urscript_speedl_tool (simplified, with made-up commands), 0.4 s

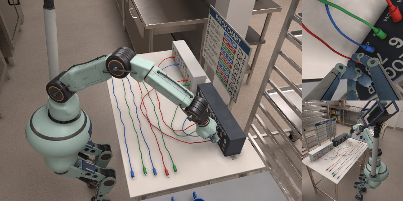R 286 980 785, 41 91 10, 88 -42 22, 14, tips 0 28 101, 9 1 147, -8 0 145. Base. Camera 1037, 0 68 73, 100 0 0

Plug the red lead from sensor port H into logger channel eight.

speedl(in_tool([0.001, 0.016, 0.007, 0.00, 0.00, 0.00]), a=5)
rq_move(219)
set_thumb([0.000, 0.000, 0.002])
set_index([0.013, 0.017, 0.006])
set_middle([-0.025, 0.020, 0.020])
set_base([0.000, 0.000, 0.000])
